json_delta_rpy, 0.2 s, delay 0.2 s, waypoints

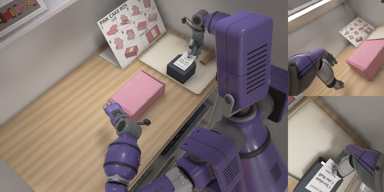R 526 -368 84, -16 70 -70, 2 -70 -71, 0, tips 15 36 124, 21 50 124, 4 52 124, -13 49 121. L 475 215 187, 33 -10 -94, -90 26 -34, 62, tips 15 -8 125, 21 -85 126, 4 -85 125, -13 -86 122. Base. Camera -63 572 1178, 43 -42 -80, -72 -70 -2

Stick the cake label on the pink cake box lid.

{"right": {"position": {"x": -0.5, "y": 6.0, "z": 13.6}, "rotation": {"roll": -0.3, "pitch": 0.0, "yaw": 0.3}, "grip": 0.01, "thumb": {"thumb_x": 0.9, "thumb_y": 13.2, "thumb_z": -4.6}, "index": {"index_x": -0.9, "index_y": -5.8, "index_z": -1.3}, "middle": {"middle_x": -0.4, "middle_y": -3.1, "middle_z": -1.6}, "ring": {"ring_x": 0.0, "ring_y": -1.3, "ring_z": 0.0}}, "left": {"position": {"x": 0.4, "y": -0.9, "z": 0.1}, "rotation": {"roll": 0.1, "pitch": 0.1, "yaw": 0.1}, "thumb": {"thumb_x": 0.1, "thumb_y": -0.2, "thumb_z": -0.1}, "index": {"index_x": -0.2, "index_y": 0.1, "index_z": -0.1}, "middle": {"middle_x": 0.0, "middle_y": 0.4, "middle_z": 0.0}, "ring": {"ring_x": 0.0, "ring_y": 0.1, "ring_z": 0.0}}, "base": {"forward": -0.1, "left": -0.6, "turn_left": 0.0}}
